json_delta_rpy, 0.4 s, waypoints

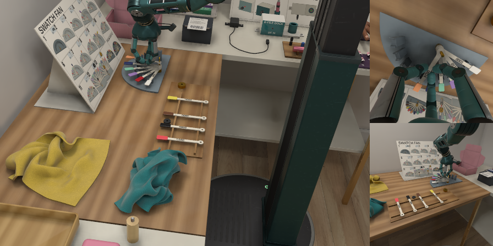R 457 -152 49, 0 0 -100, 16 99 0, 9, tips 0 -16 152, 10 6 151, -10 6 151. Base. Camera 196 1151 766, 6 -80 -60, -99 -13 7

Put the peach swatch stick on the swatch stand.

{"arm": {"position": {"x": 0.2, "y": 0.0, "z": -0.2}, "grip": 0.08, "thumb": {"thumb_x": 0.0, "thumb_y": -1.0, "thumb_z": 0.0}, "index": {"index_x": 1.3, "index_y": 1.1, "index_z": -0.1}, "middle": {"middle_x": -1.0, "middle_y": 1.0, "middle_z": 0.0}}}
